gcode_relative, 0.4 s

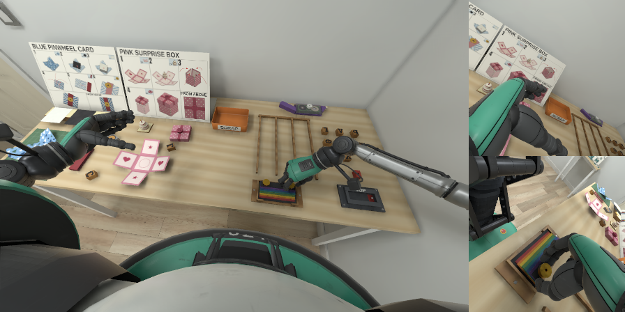R 350 -172 48, 1 -1 -100, -27 96 -1, 29, tips 16 25 124, 24 69 126, 6 70 125, -10 41 63, -21 39 57. L 349 321 285, 43 -84 -34, -90 -44 -4, 96, tips 15 12 123, 21 -106 124, 4 -106 125, -13 -107 122, -28 -104 102. Base. Camera 80 8 618, 55 7 -84, 12 -99 0

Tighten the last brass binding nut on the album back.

T1 G91 G1 X0.3 Y0.1 Z-0.5 A-0.2 B-0.1 C49.1 S29.3
T1 M100 (index) -1.2 -0.2 -0.2
T1 M100 (ring) 0.0 -1.0 1.1
T1 M100 (little) -0.3 0.2 1.0
